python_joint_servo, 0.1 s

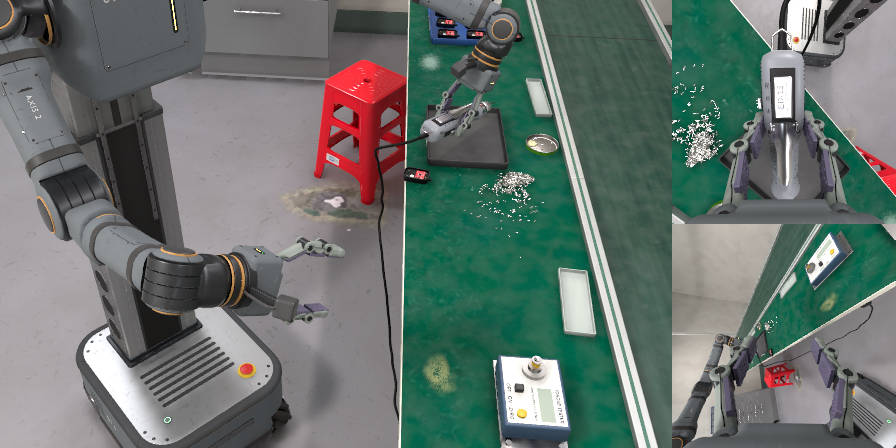R joints 44 3 67 64 -94 7, 643 -38 1066, 13 87 -47, 19 -49 -85, 74. L joints -11 75 61 99 -91 -116, 312 592 887, -13 -39 -91, -98 -6 16, 47. Torso joints 754. Camera 1185 -487 1787, -57 49 -66, 65 76 1
right.servo_j([0.775, 0.050, 1.170, 1.109, -1.640, 0.128])
right.gripper.move(0.074)
left.servo_j([-0.200, 1.313, 1.070, 1.726, -1.589, -2.024])
left.gripper.move(0.047)
torso.move(0.754)

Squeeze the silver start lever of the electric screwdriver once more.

right.servo_j([0.775, 0.051, 1.171, 1.109, -1.640, 0.128])
left.servo_j([-0.285, 1.333, 0.914, 1.800, -1.444, -2.222])
left.gripper.move(0.030)
